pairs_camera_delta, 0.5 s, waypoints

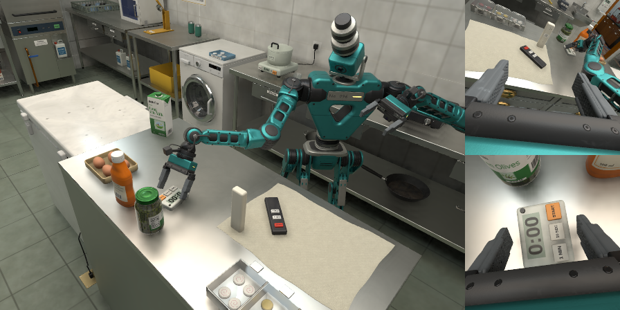R -215 126 1153, -36 93 0, -84 -32 44, 94. L 498 -116 1132, -82 49 -29, -57 -67 48, 94. Camera 789, 3 -83 -55

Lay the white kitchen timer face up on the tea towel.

R: position x=-3 y=+19 z=+7 rotation rx=+0.0 ry=-0.1 rz=+0.1 | L: position x=+0 y=+0 z=+0
